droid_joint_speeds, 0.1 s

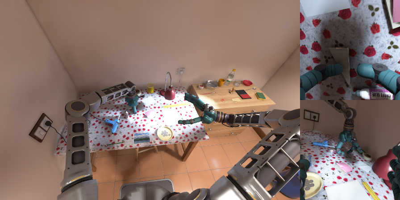R joints 60 45 18 97 55 75 -74, 654 -357 974, 46 88 -7, 86 -43 29, 202, tips 0 -119 232, 37 116 235, 0 116 235, -37 116 235. L joints 17 74 47 69 100 -65 -125, 892 77 757, 18 1 -98, -97 -16 -18, 31, tips 0 30 208, 37 -164 207, 0 -29 211, -37 -164 207. Torso joints 26. Camera 58 -11 1730, 69 -7 -72, -11 -99 0

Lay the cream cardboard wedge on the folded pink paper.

[0.00, 0.00, 0.00, 0.00, 0.00, 0.00, 0.00, 0.00, 0.000, 0.000, 0.000, 0.000, 0.000, 0.000, 0.000, 0.000, 0.000, 0.000, 0.000, 0.000, -0.09, 0.09, 0.04, -0.33, 0.17, -0.18, 0.09, 0.77, 0.000, -0.005, -0.010, 0.000, 0.000, 0.000, 0.000, 0.000, 0.000, 0.000, 0.000, 0.000, 0.000]
